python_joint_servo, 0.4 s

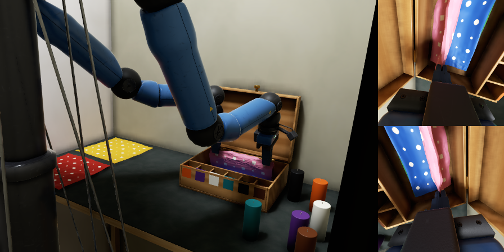R joints 14 21 80 3 -89 -103, 602 -328 108, 23 1 -97, 97 0 23, 2. L joints -36 41 46 -8 -77 -53, 601 -128 108, 23 0 -97, -97 0 -23, 2. Torso joints 760. Base. Camera -471 -614 527, 84 48 -27, 51 -86 4
right.servo_j([0.236, 0.372, 1.395, 0.058, -1.547, -1.800])
right.gripper.move(0.002)
left.servo_j([-0.632, 0.720, 0.810, -0.141, -1.347, -0.923])
left.gripper.move(0.002)
torso.move(0.760)
base.move(0.000, 0.000, 0.000)

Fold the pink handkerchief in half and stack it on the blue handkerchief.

right.servo_j([0.239, 0.349, 1.363, 0.037, -1.569, -1.805])
right.gripper.move(0.000)
left.servo_j([-0.636, 0.719, 0.744, -0.088, -1.352, -0.923])
left.gripper.move(0.000)
